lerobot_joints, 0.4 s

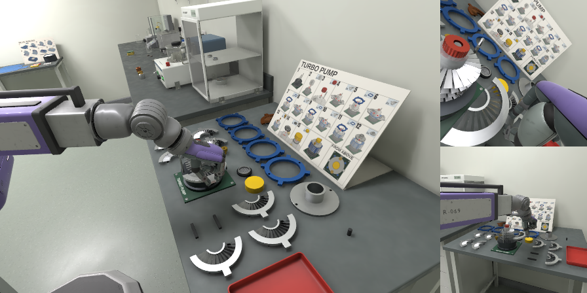R joints 33 87 61 10 -51 -27, 609 -326 109, -3 -12 -99, 98 -21 0, 0, tips 15 35 121, 16 59 122, 7 32 71, -7 28 64, -17 31 56. Torso joints 689. Base. Camera 401 -760 516, 41 74 -54, 83 -54 -11
{"j1.pos": 33.1, "j2.pos": 87.0, "j3.pos": 60.5, "j4.pos": 9.5, "j5.pos": -50.7, "j6.pos": -27.1, "grip.pos": 0, "thumb_x.pos": 14.8, "thumb_y.pos": 35.1, "thumb_z.pos": 121.3, "index_x.pos": 16.2, "index_y.pos": 59.0, "index_z.pos": 121.6, "middle_x.pos": 7.2, "middle_y.pos": 31.8, "middle_z.pos": 70.8, "ring_x.pos": -7.5, "ring_y.pos": 28.3, "ring_z.pos": 64.4, "little_x.pos": -16.6, "little_y.pos": 31.0, "little_z.pos": 56.5, "t1.pos": 688.7, "forward.pos": 0.0, "left.pos": 0.0, "turn_left.pos": 0.0}

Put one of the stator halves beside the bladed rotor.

{"j1.pos": 32.5, "j2.pos": 85.8, "j3.pos": 61.7, "j4.pos": 9.6, "j5.pos": -49.3, "j6.pos": -26.7, "grip.pos": 0, "thumb_x.pos": 22.3, "thumb_y.pos": 75.6, "thumb_z.pos": 95.9, "index_x.pos": 25.3, "index_y.pos": 17.9, "index_z.pos": 97.6, "middle_x.pos": 7.1, "middle_y.pos": 31.7, "middle_z.pos": 70.6, "ring_x.pos": -7.7, "ring_y.pos": 28.3, "ring_z.pos": 63.3, "little_x.pos": -16.0, "little_y.pos": 31.2, "little_z.pos": 56.9, "t1.pos": 688.8, "forward.pos": 0.1, "left.pos": -0.1, "turn_left.pos": 0.0}
